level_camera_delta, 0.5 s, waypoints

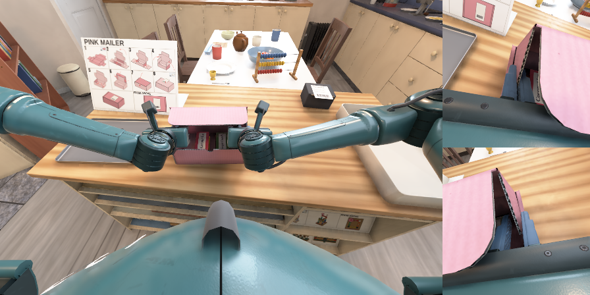R 74 356 398, 1 48 87, 100 2 -2, 18. L -147 355 400, -2 47 88, 100 -2 4, 2. Base. Head 0 48. Camera 1274, 0 74 67, 100 0 0

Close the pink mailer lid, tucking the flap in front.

R518458450489493497503 L499503500498500500498 B500500500
